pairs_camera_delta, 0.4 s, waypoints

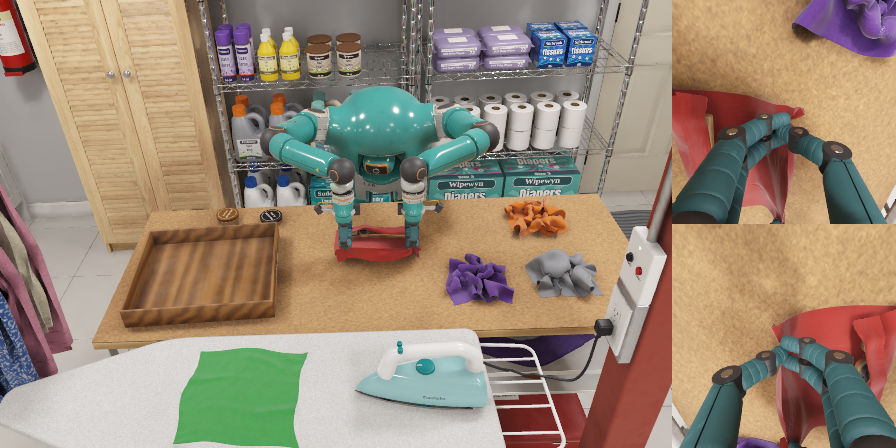R 26 60 1696, 4 86 52, 6 -52 85, 0, tips 0 -4 143, 12 5 145, -12 5 145. L 219 58 1685, 6 86 51, -5 51 -86, 0, tips 0 0 141, 12 -1 144, -12 -2 144. Base. Camera 1102, -5 -81 -58

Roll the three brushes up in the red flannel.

R: position x=+0 y=-26 z=+4 rotation rx=+0.6 ry=+0.1 rz=-0.2 thumb thumb_x=+0 thumb_y=+16 thumb_z=-9 index index_x=+0 index_y=-14 index_z=-7 middle middle_x=+0 middle_y=-13 middle_z=-6 | L: position x=+0 y=-23 z=+2 rotation rx=+0.4 ry=+0.0 rz=-0.1 thumb thumb_x=+0 thumb_y=-13 thumb_z=-7 index index_x=+0 index_y=+12 index_z=-6 middle middle_x=+0 middle_y=+13 middle_z=-6 | base forward=+0 left=+0 turn_left=+0.0
